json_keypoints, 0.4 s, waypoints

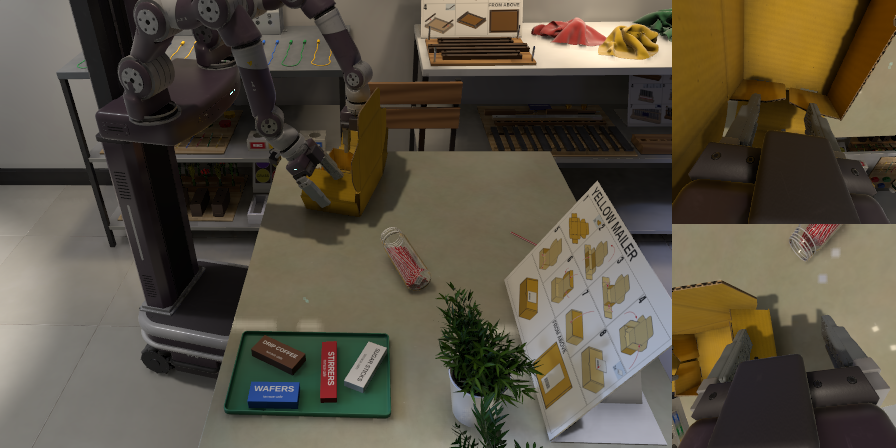R 516 -197 876, 59 12 -80, -5 -98 -19, 94. L 513 110 829, 0 0 -100, -100 3 0, 60. Base. Camera 890 -1396 1628, -24 79 -57, 96 27 -3
{"right": {"points": [445.4, -211.6, 971.2, 519.2, -140.8, 886.4, 513.6, -252.5, 864.8]}, "left": {"points": [513.0, 109.9, 948.6, 473.3, 111.3, 828.5, 553.4, 109.1, 828.8]}, "base": [0.0, 0.0, 0.000]}

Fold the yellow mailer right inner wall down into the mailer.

{"right": {"points": [445.5, -189.5, 927.3, 519.9, -99.7, 863.7, 515.0, -202.6, 814.8]}, "left": {"points": [513.6, 111.1, 941.7, 472.8, 111.8, 822.0, 553.0, 110.0, 821.5]}, "base": [-0.1, 0.6, 0.000]}
